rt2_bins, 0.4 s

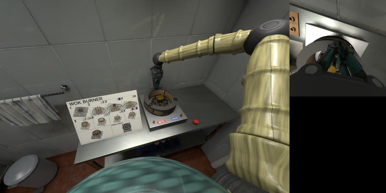R 786 -215 168, 0 1 -100, 11 -99 -1, 9. Base. Camera 131 -13 680, 72 -11 -69, -16 -99 0

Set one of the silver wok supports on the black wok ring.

0 128 128 127 128 128 126 199 128 128 128
